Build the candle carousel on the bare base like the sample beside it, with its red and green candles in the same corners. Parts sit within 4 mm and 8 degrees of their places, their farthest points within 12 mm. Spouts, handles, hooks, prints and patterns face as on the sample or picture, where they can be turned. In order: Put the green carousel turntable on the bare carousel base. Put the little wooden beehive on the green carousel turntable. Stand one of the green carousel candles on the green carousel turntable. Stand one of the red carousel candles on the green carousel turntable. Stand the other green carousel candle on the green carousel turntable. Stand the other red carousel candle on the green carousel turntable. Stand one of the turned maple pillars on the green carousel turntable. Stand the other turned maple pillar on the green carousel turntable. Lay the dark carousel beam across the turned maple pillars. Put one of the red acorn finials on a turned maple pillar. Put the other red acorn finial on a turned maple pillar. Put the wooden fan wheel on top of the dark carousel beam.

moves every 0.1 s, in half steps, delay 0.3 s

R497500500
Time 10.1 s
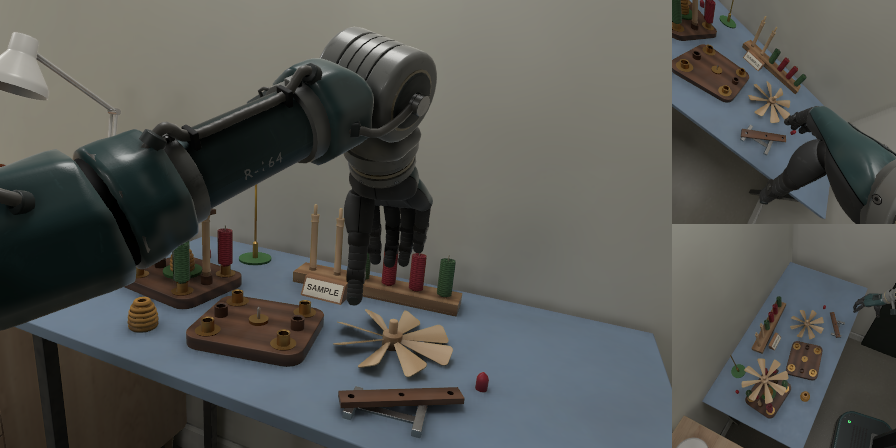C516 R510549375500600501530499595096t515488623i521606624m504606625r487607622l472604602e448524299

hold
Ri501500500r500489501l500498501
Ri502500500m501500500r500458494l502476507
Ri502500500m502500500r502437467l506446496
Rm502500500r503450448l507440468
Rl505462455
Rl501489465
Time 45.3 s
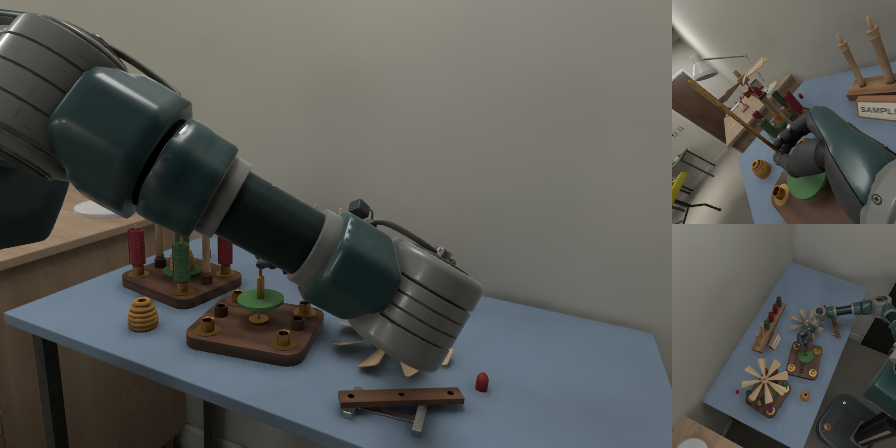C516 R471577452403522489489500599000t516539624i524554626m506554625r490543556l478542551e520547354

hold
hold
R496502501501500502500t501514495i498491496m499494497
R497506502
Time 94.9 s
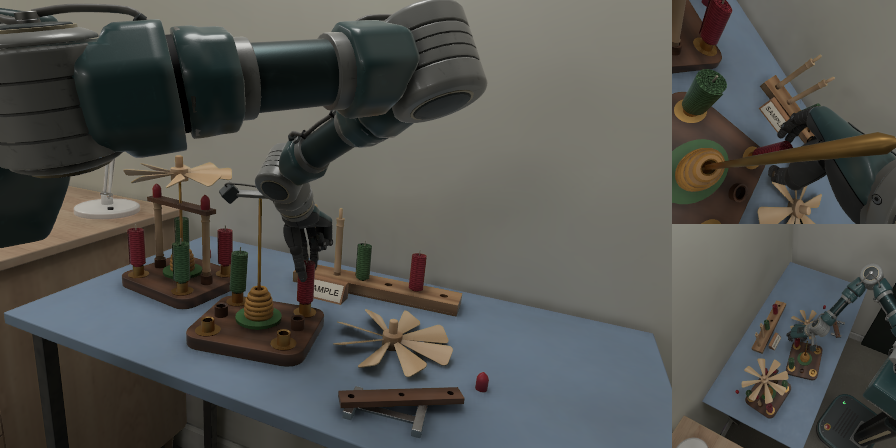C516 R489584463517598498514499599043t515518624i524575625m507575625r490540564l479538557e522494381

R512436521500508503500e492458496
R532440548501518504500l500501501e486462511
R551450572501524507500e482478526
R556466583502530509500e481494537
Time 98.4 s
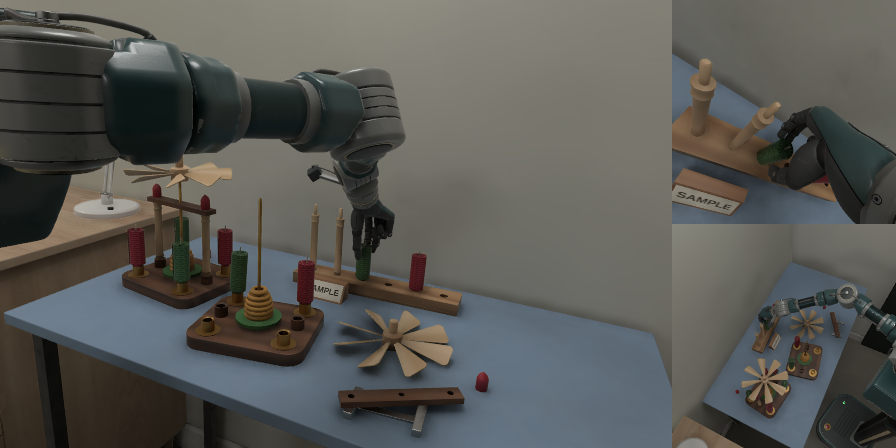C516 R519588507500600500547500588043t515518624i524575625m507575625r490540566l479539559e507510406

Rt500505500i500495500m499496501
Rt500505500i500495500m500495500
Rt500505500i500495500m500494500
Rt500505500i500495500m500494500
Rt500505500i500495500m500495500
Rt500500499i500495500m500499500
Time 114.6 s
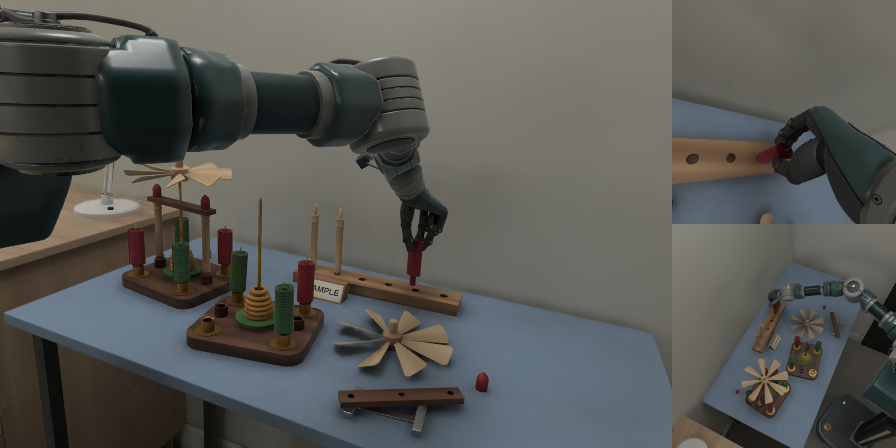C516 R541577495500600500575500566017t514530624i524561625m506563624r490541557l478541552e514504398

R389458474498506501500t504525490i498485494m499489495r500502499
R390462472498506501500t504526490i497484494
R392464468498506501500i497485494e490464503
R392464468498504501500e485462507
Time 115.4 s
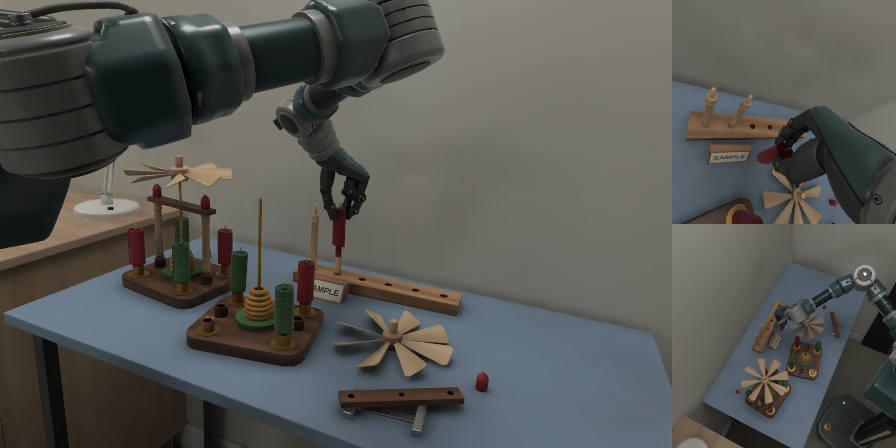C516 R501561483500600500580500560015t515532623i523561625m506562624r490543556l478542551e513486394

R396468451e475470514
R400468446498502501500e475470514
R404472438e474470512
R408476430498504501500e474472512
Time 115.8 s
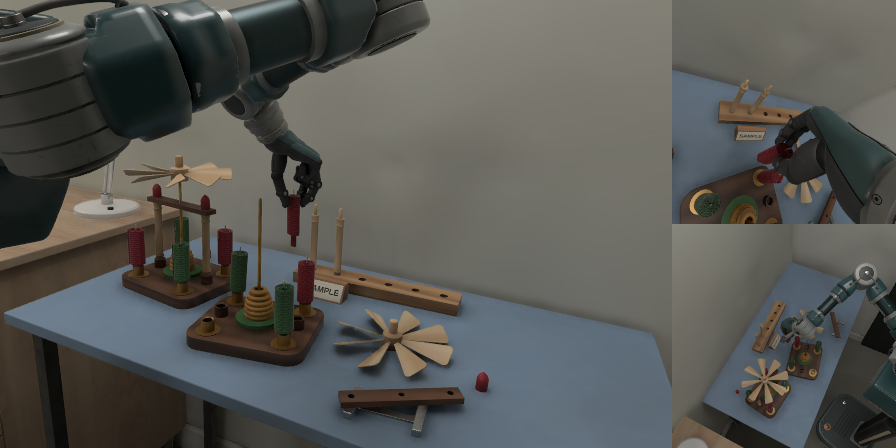C516 R477554473500600500581500558015t515532623i523561625m506562624r490543556l478542551e507477397

R416490421498504501500e476476511
R425506414498504501500e478488514
R441532414498504501500
R458562423500506500500
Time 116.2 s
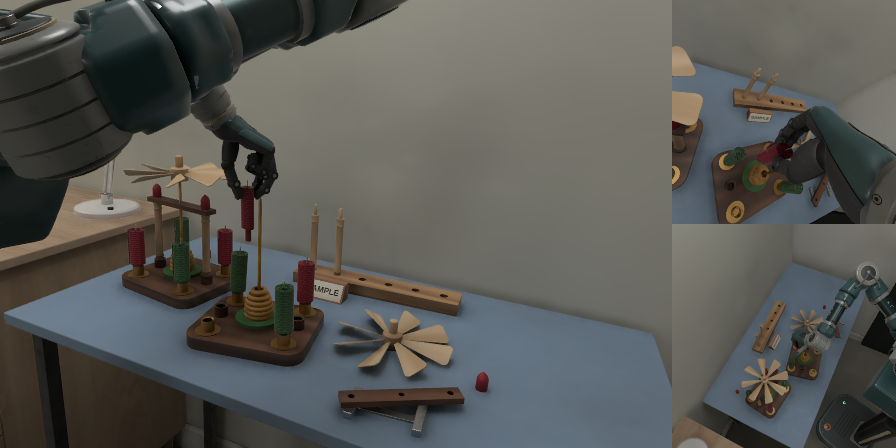C516 R458549458500600500583500556015t515532623i523561625m506562624r490543556l478542551e502471400

R474586444
R486598465497502500500
R492588483
R495564491e506564521
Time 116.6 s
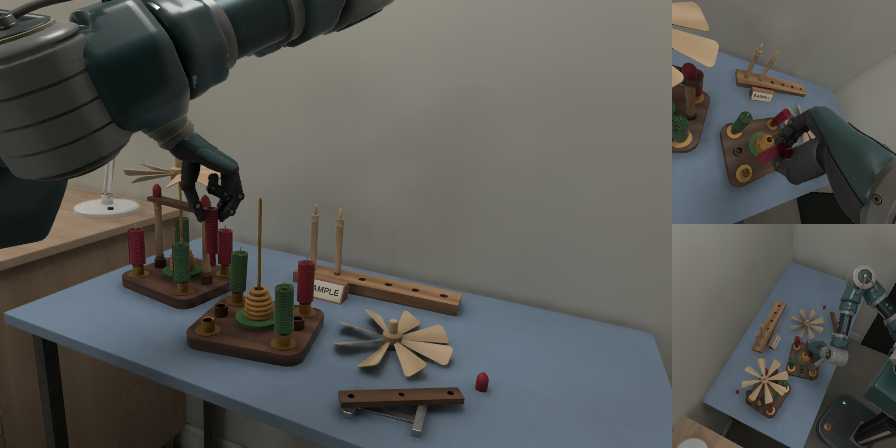C516 R450561442500600501584500554015t515532623i523561625m506562624r490543556l478542551e499476406

R496538495e510552510
Re507528502
hold
hold
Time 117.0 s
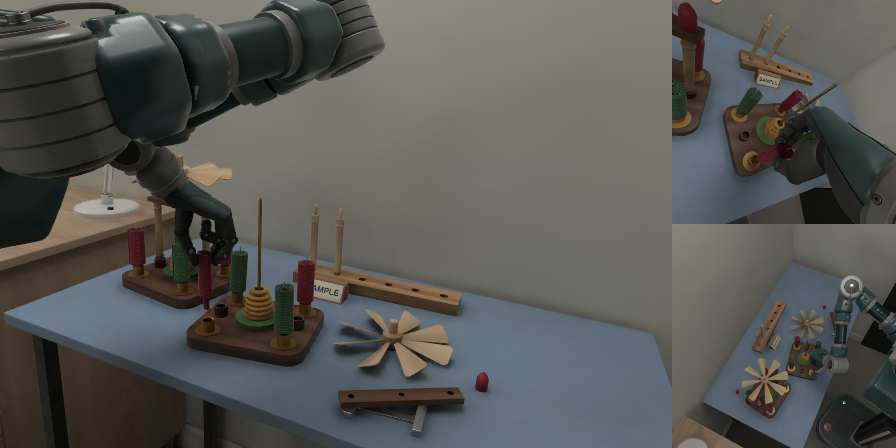C516 R449574440500600500585501553015t515532623i523561625m506562624r490543556l478542551e498485411

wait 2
R498500501
hold
R498500501
hold
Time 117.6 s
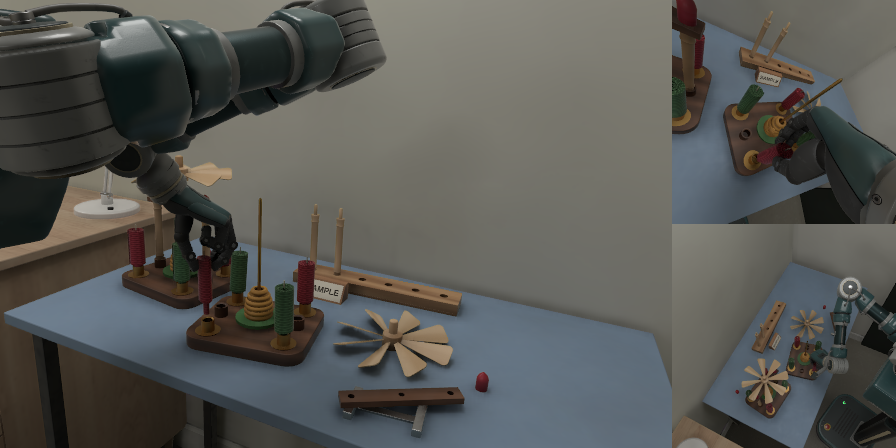C516 R449575440500600500585501553015t515532623i523561625m506562624r490543556l478542551e499489411

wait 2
R497502500
R497508500t503525490i498484493
R497510500
R496512498
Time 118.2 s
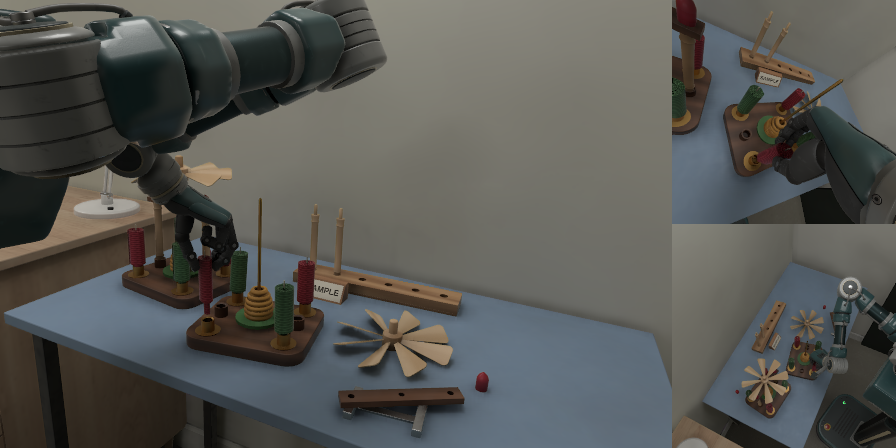C516 R449575440500600500585501553015t515532623i523561625m506562624r490543556l478542551e499489411

R496512498
R497512500
R498510501
R499510498e504522499
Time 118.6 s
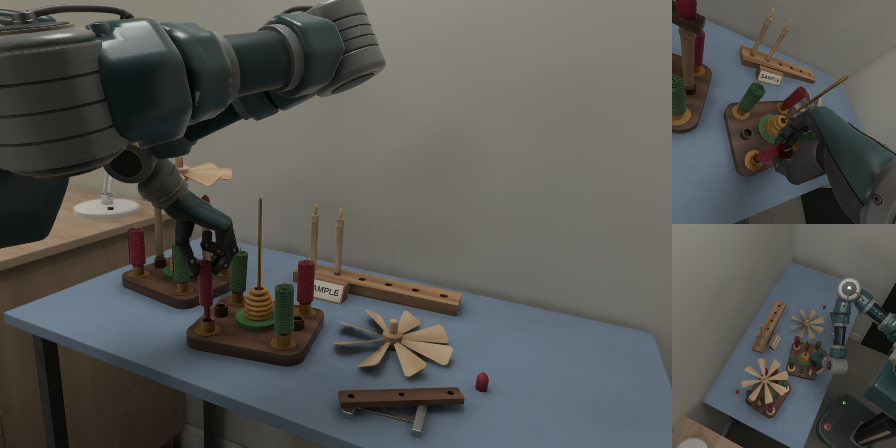C516 R449578440500600500585501553015t514531623i524560625m506562624r490543556l478542551e499491412

R499512498e510528497
R499512498500502500500e510528497
R497512500e503524500
R497512500e503518500
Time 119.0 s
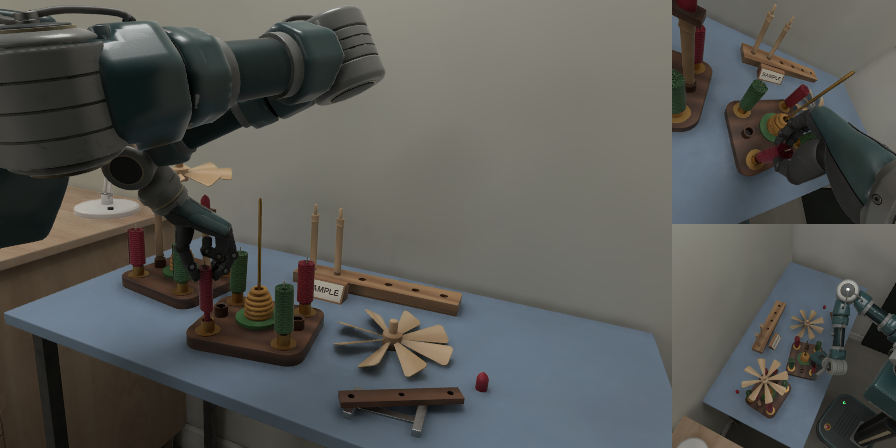C516 R449580440500600500585501553015t514531623i524560624m506562624r490543556l478542551e500495412

R497512500
R497512500
R497512500
R497512500
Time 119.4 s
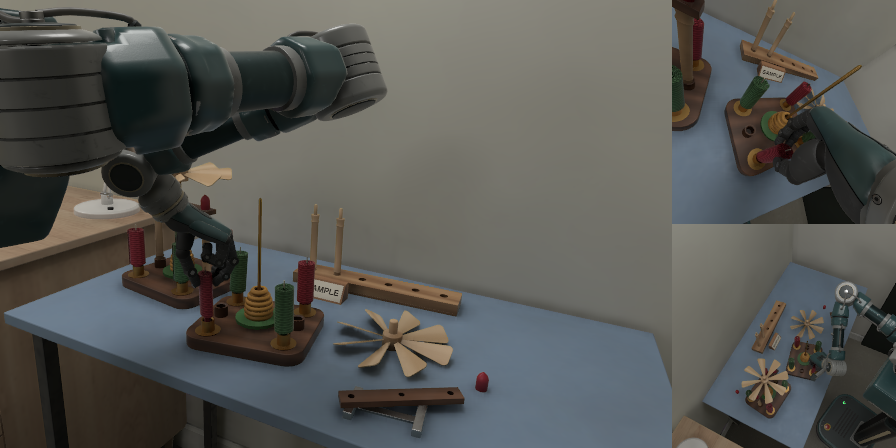C516 R449583440499600500585501553015t514531623i524560624m506562624r490543556l478542551e500498412

R498514497
R498518497
R498500501500500500500
Rt505527489i498487496
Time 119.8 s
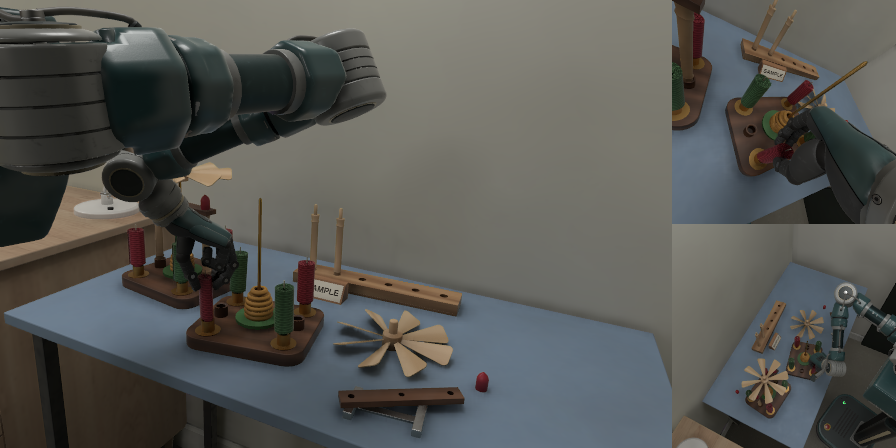C516 R449584440499600500585500553014t514532623i524560624m506562624r490543556l478542551e500499412

R497502500
hold
hold
hold
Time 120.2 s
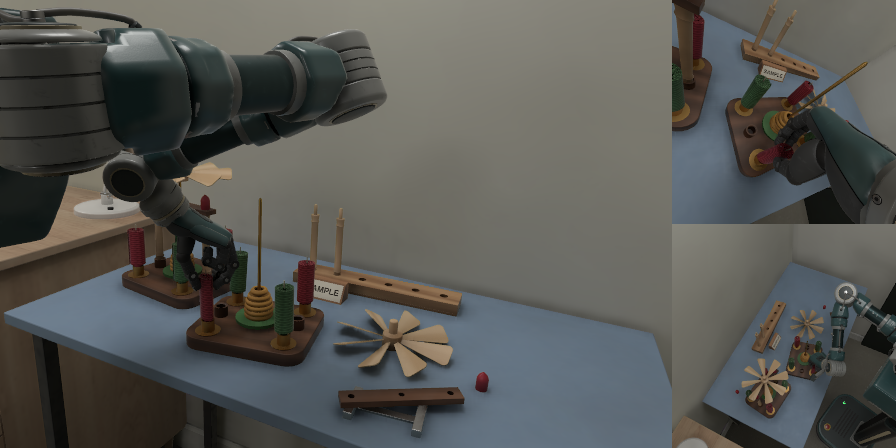C516 R449584441499600500585500553014t514532623i524560625m506562624r490543556l478542551e501500412

R497500500
hold
hold
hold
R497500500
Rt504526490i497485494
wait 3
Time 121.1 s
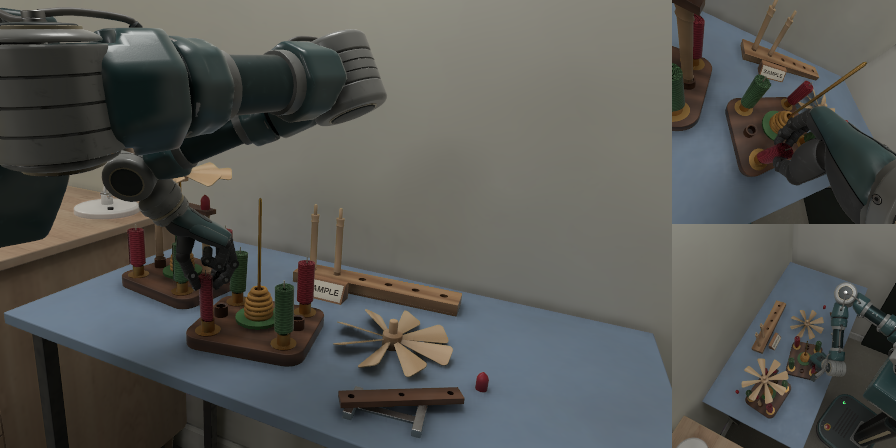C516 R449584440499600500585500553014t514532623i525560625m506562624r490543556l478542551e500500412

Rt502514496i498493498m500494498
Rt500501500i500500501m500499500
Rt500499500i500501500m500501500
Rt500499500i500501500m500502500
Rt500499499i500502499m500502499
Rt500499499i500502499m500502499
Rt501493500i500511500m500509500r500498504l500499503
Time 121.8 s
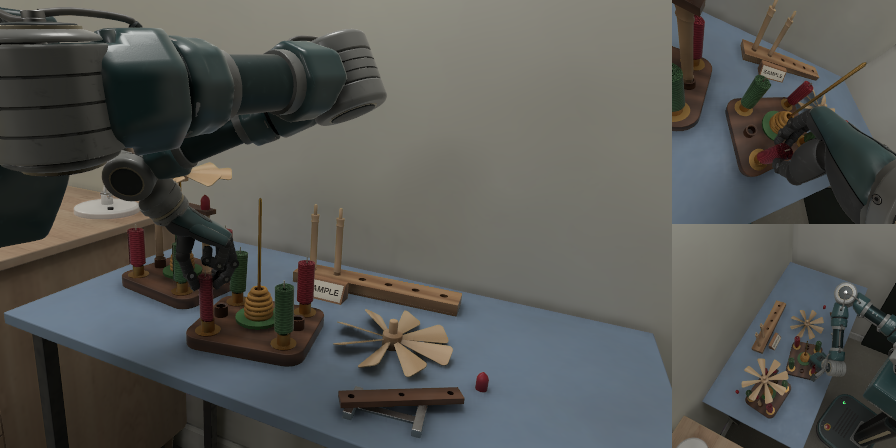C516 R449583440499600500585500553019t513529624i525561626m506563625r490543556l478542551e500500412

Rt502489501i500515500m500511501r500499503
Rt502491501i499510500m500508501r500498507l501498506
Rt501496501i499503500r500500504l500499503
Rr500500504l500500503
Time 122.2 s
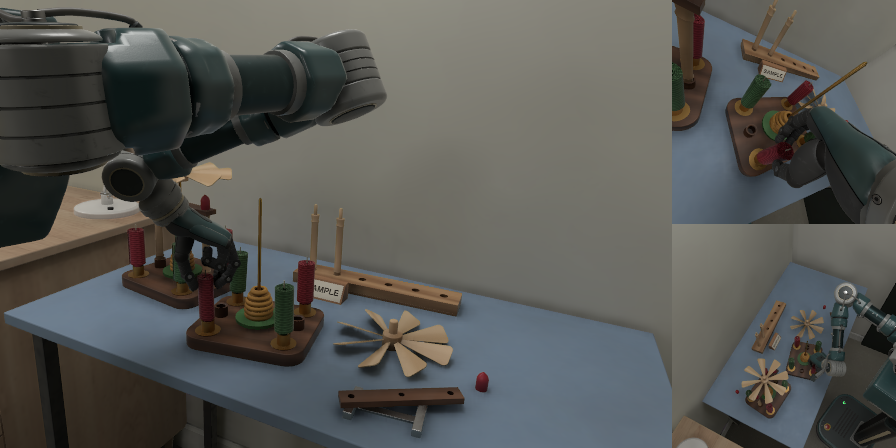C516 R449584440499600500585500553031t514524623i525569625m506570624r490542558l478541552e500500412

Rr500500502l500500502
R497490500r500500502
R498474497
R498456497499498498500r500499501l501500501
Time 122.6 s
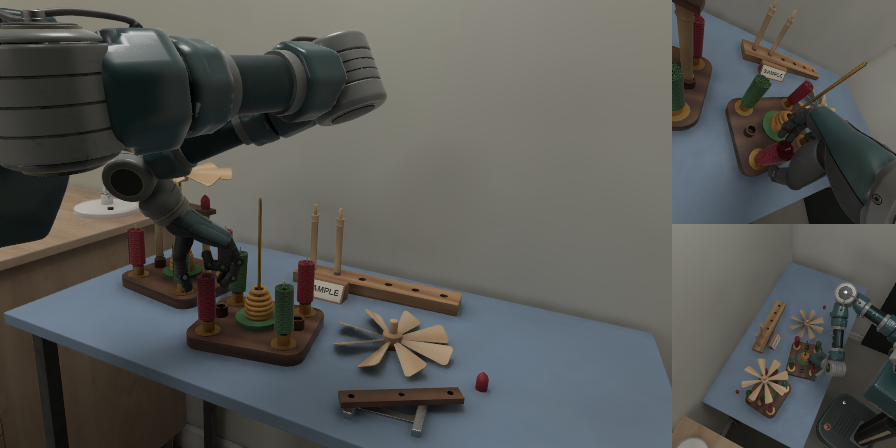C516 R449584440499600500585500553043t515518625i524576625m506575625r490541564l478540557e500500412

R497442500499496498500r500499501
R492434519500490500500
R484434548500480500500r500500501l500499501e497448490
R488444575500470500500r500500501
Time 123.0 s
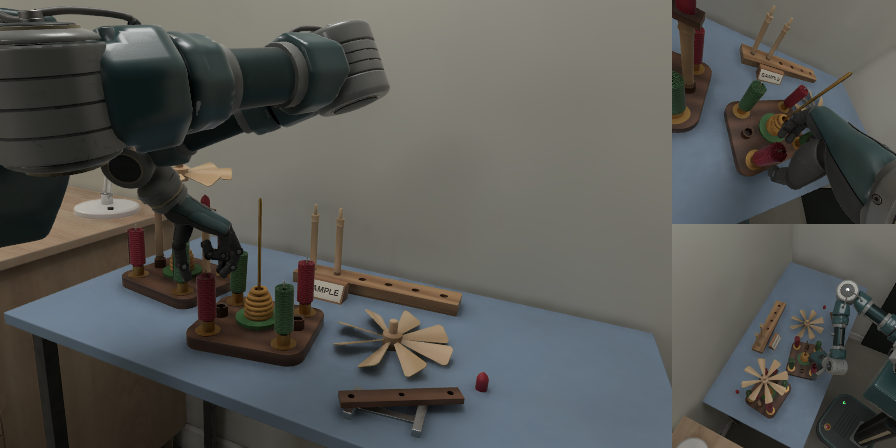C516 R449575440500600500584500554043t515518625i524575625m506575625r490541565l479540559e501495410

R498456592500466500500
R517466598500466500500
R537472597500468500500e519486475
R553476591502468499500
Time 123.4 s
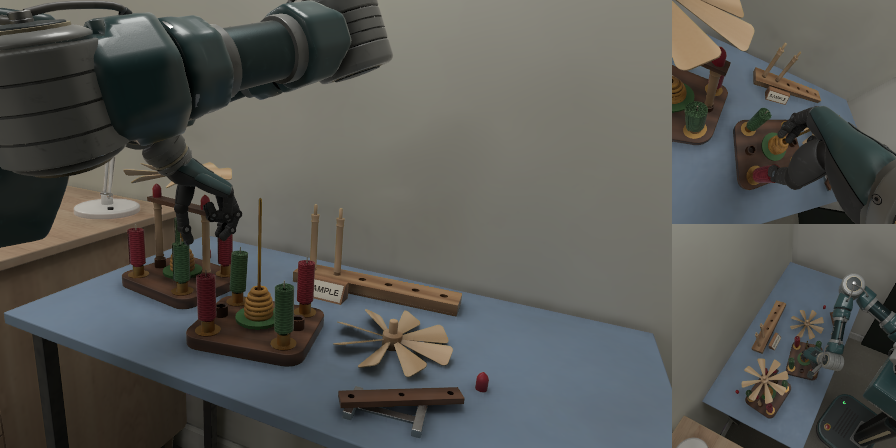C516 R447565451500600499575500567043t515518625i524575625m506575625r490540566l478539560e501487409

R562478583502466499500
R568480579502468499500e530506470
R576482575502474499500e525504473
R581484572500480500500e518508481
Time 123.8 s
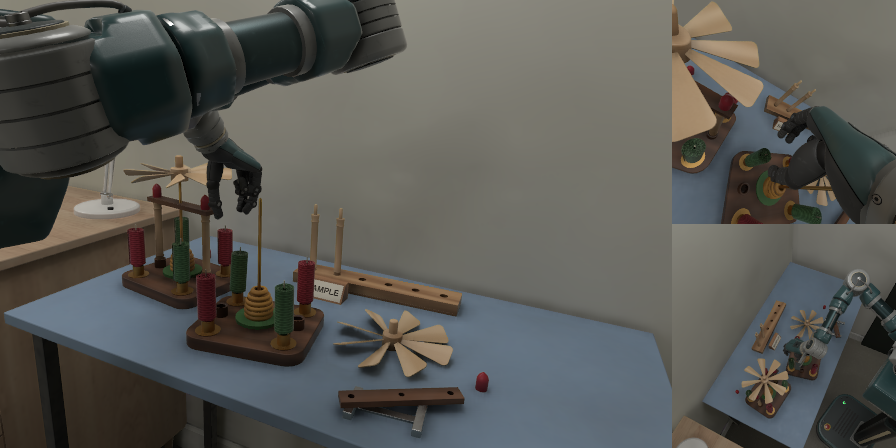C516 R455559471501600499557500582043t515518625i524575625m506575625r490540566l478539560e504484404

R581486569500482500500e516518488
R583488568503480500500e512522493
R585490564503478500500e509524498
R586494562500476500500e504530505
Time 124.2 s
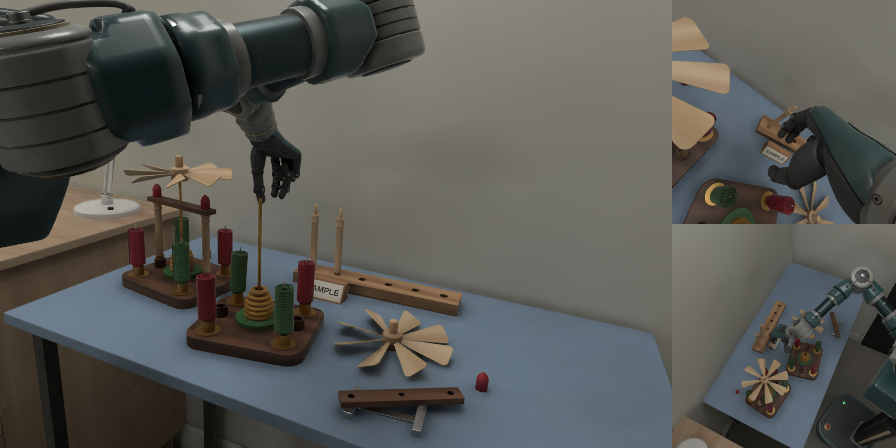C516 R472555487501600499541501591043t515518625i524575625m506575625r490540566l478539560e509485399

R587500560500474500500e500540513
R581510556502476499500e495548519
R574524549502482499500e486548528
R554532537502490499500e485548527
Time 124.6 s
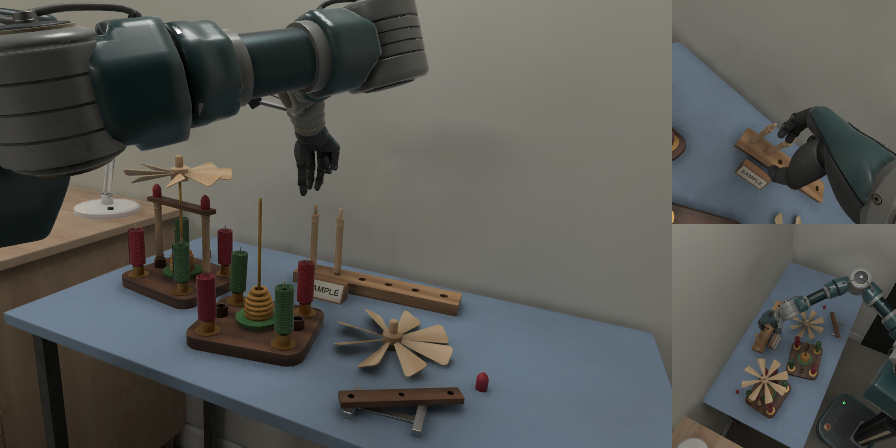C516 R492553503500600499523501597043t515518625i524575625m506575625r490540566l478539560e510492400

R530534522502494499500e487538520
R511526507
hold
hold
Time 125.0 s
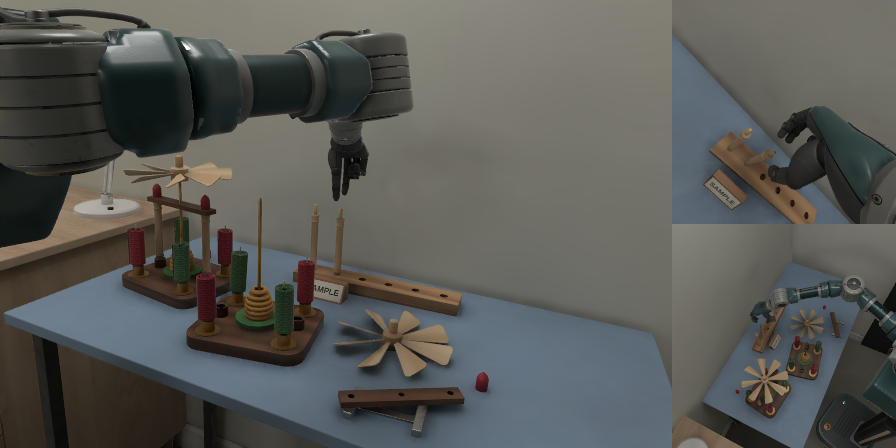C516 R504558511500600500515500599043t515518625i524575625m506575625r490540566l478539560e509499404

R497500500
R497500500
R497508500t500505499i500495500m500496500
R496524501500502500500
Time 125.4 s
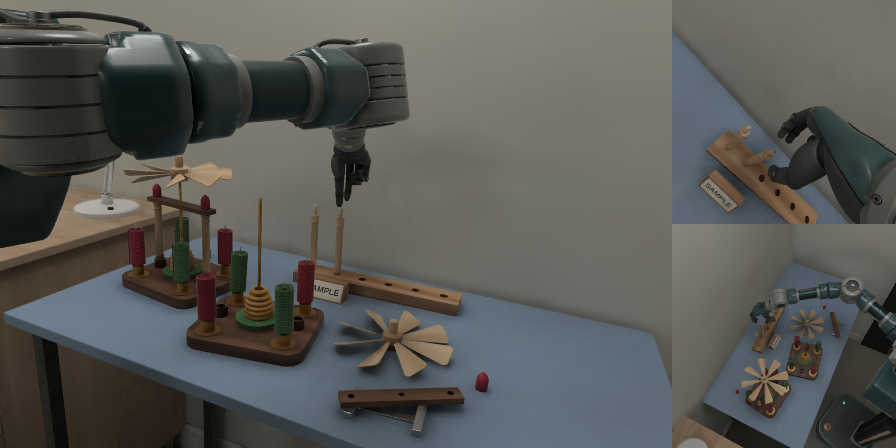C516 R505560511501600500514500599043t515518625i524575625m506575625r490540566l478539560e508501405

R497540502t500505500m500496500
R497548502t500506500i500498500r500500499l501500499
R496544501t500500501r500499500l501500500
R496540498t500503499i500497500m500498500r500500499
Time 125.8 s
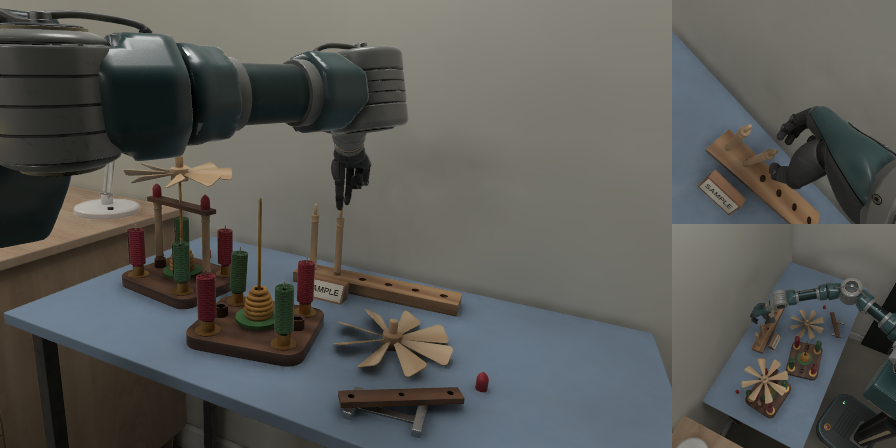C516 R505565512500600500515500599034t515522624i524571625m506571625r490540566l478539560e508504405

R499526498t500498500i500501500m500500501r500500501
R497512500i500501500
Rm500501500
R496498498
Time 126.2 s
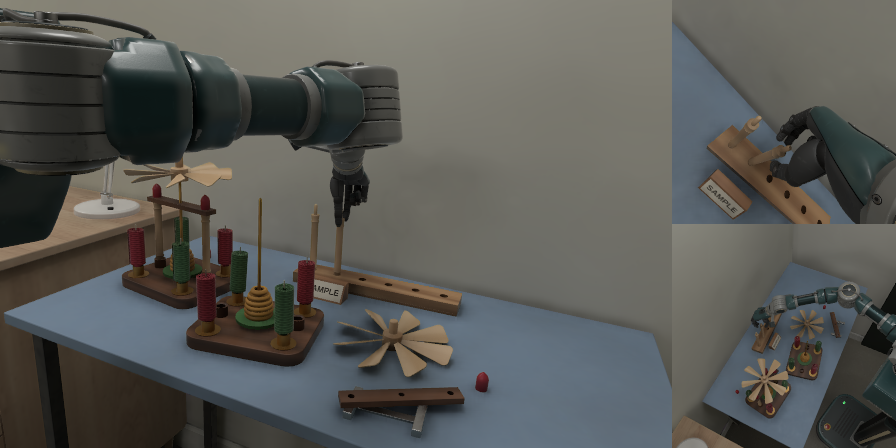C516 R505574512500600500514500599029t515525624i524569625m506570625r490540566l479539560e507509406

hold
Rt500505500i500495500m500495500
hold
Rt500505500i500495500m500495500
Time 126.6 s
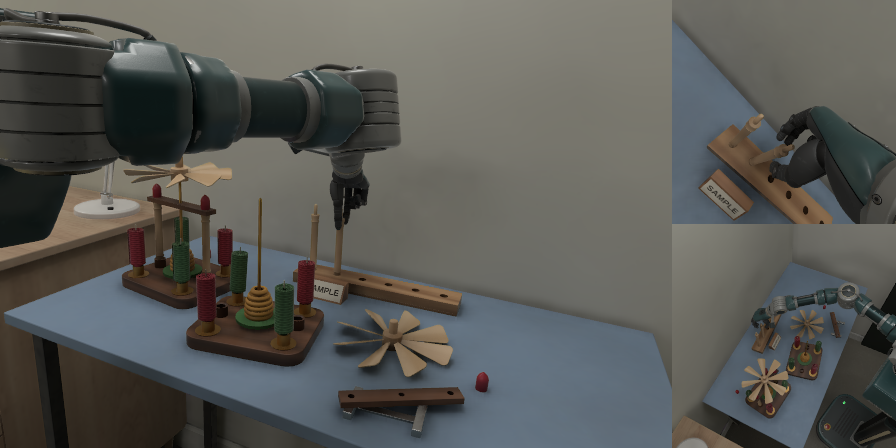C516 R505574512500600500514500599032t515523624i524570625m506571625r490540567l479539560e507509406

Rt500504500i500495500m500495500
Rt500504500i500495500m500495500
Rt500504500i500495500m500495500
Rt500504500i500495500m500495500
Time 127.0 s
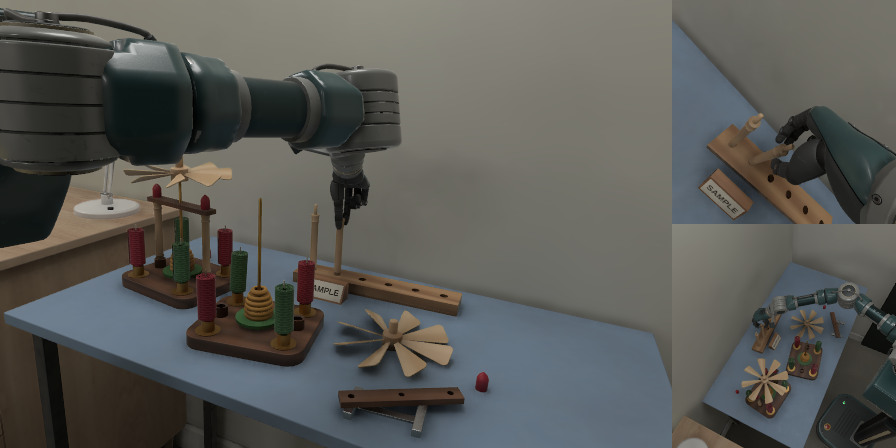C516 R505574512500600500514500599022t515528624i524565625m506565625r490540567l479539560e507509406

Rt500504500i500495500m500495500
Rt499500500i500495500m500495500
Rt500503499i500498499m500499499r500500499
Rt501510497i499497498m500498498r500500498l500501499
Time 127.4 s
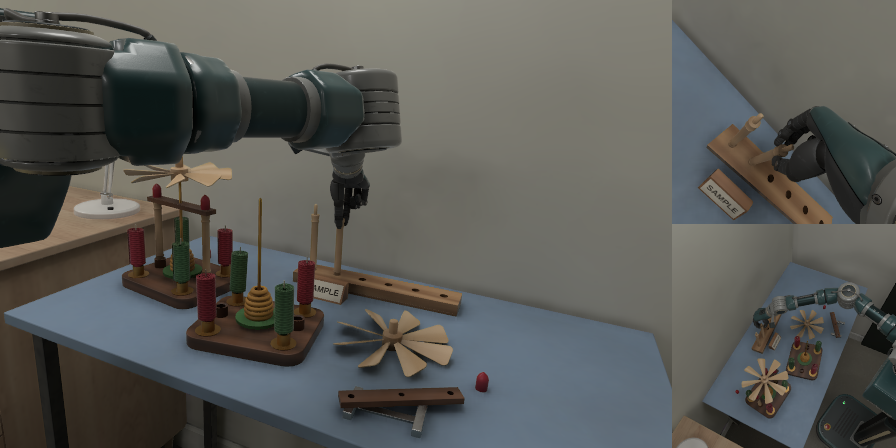C516 R505574512500600500514500599011t515532625i524559626m506559626r490540567l479539560e507509406

Rt501516495i499496498m500496497r500500497l500500497
Rt501515495i498494498m500494497r500500497
Ri498493498r500500497l501500497
Rt501513496m499493497r500500497
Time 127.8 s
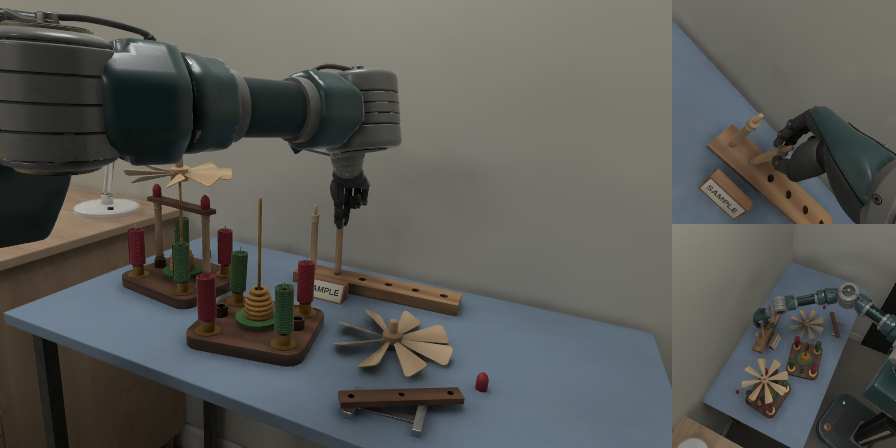C516 R505574512500600500514500599009t516534624i524558625m506558625r490540565l479539558e507509406

Rr500500497l501501498
Rr500500497l500500498
hold
Rr500501497l500500498
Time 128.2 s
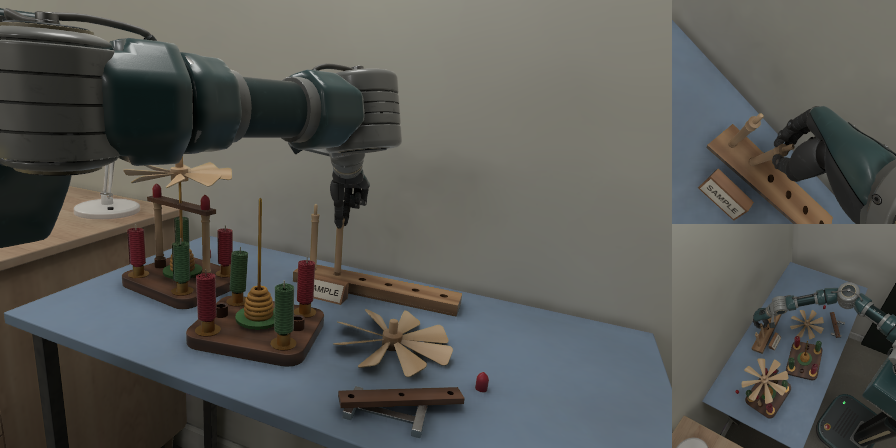C516 R505574512500600500514500599009t515534624i523558625m506558625r490540561l479539556e507509406

R496498498
hold
Rr499501499l500501499
hold
hold
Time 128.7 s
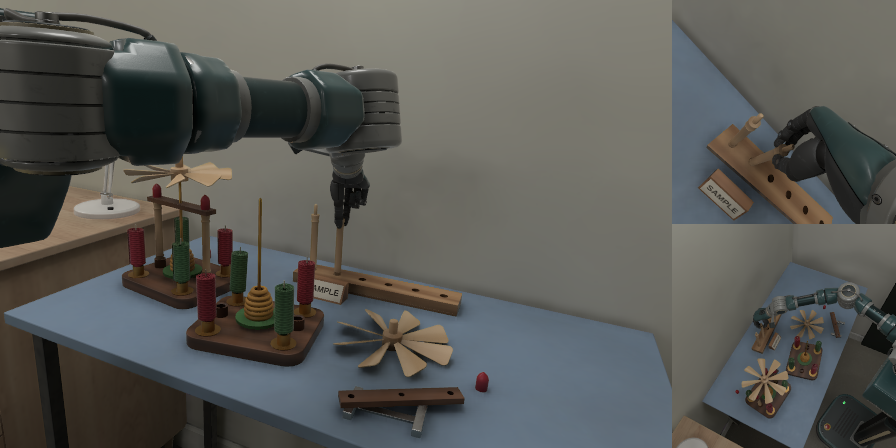C516 R505574512500600500514500599009t515534624i523558625m506558625r491541558l479540553e507509406

R496482498r500501499l500501499
R495462496
R493446488e508468491
R486442475e515460481
R476440453e528450461
R465440431
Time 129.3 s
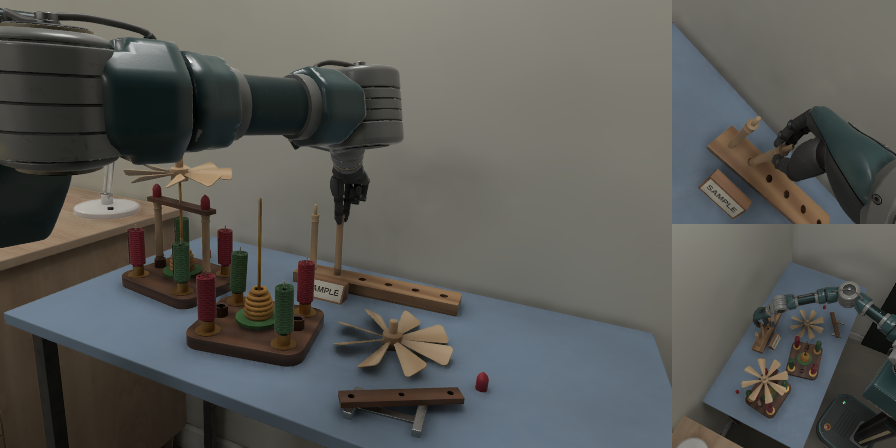C516 R504569512500600500515500599008t515534624i523558625m506558625r490542556l478541551e508505405

R456444417
R451448414500498500500
R447456415e526460439
R442458416e520462444
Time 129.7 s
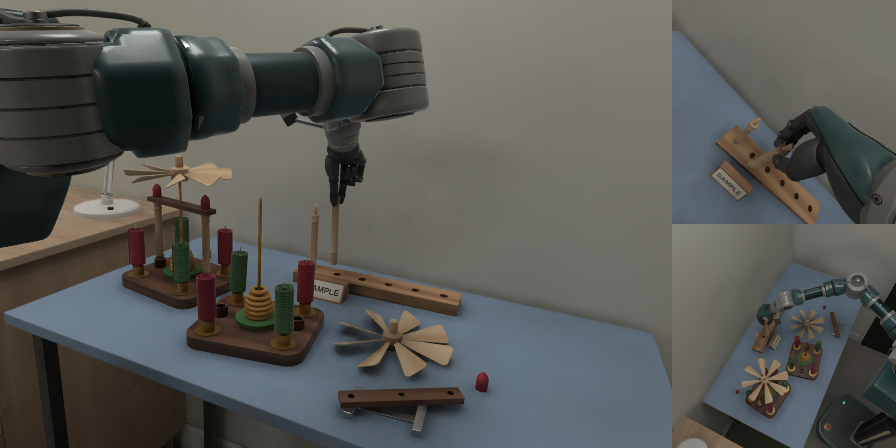C516 R500557501501600500515500599008t516535624i523558626m506558625r490542556l478541551e515494393

R436464418e517468447
R430468420e511472456
R423474423500500500500e507474464
R418480430e501478479
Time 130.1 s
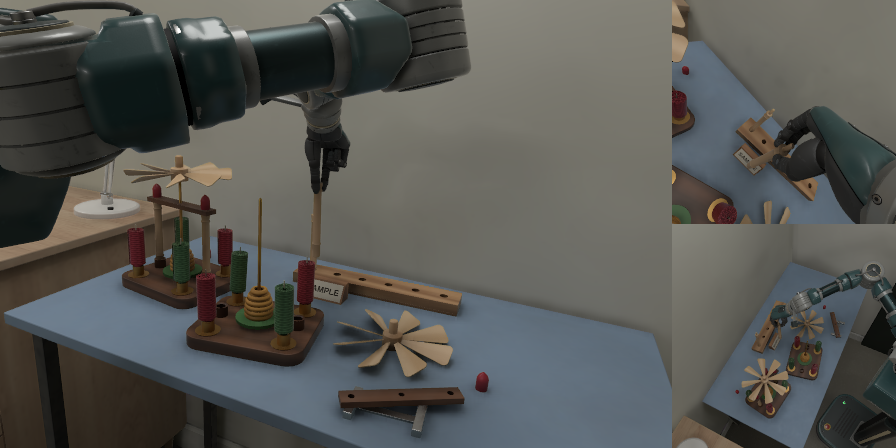C516 R491549485501600501514499599008t516535624i523558626m506558625r490542556l478541551e519488384

R410494436t500513496i499492497m500494498r500501499e496482495
R408506443e491488512
R408526453e488498530
R412546462500500500500e484510545
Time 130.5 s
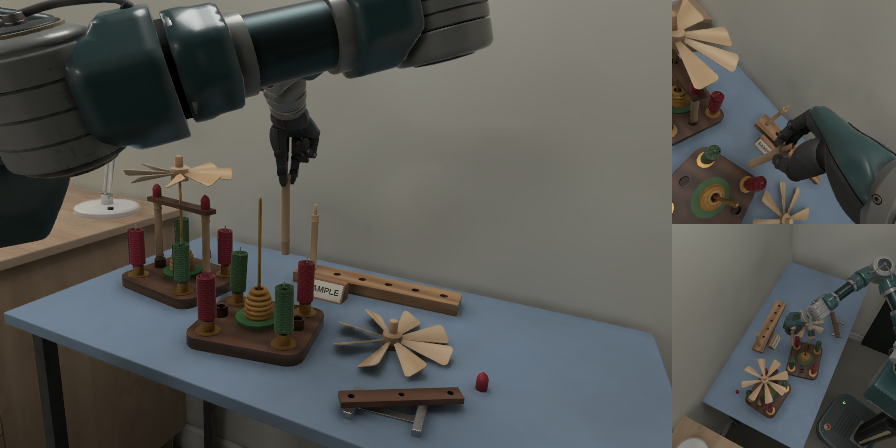C516 R476543468501600502514498599008t516535624i523558626m506558625r490542556l478541551e521482376

R431564473e485524549
R452572484
R474562492
R488546497
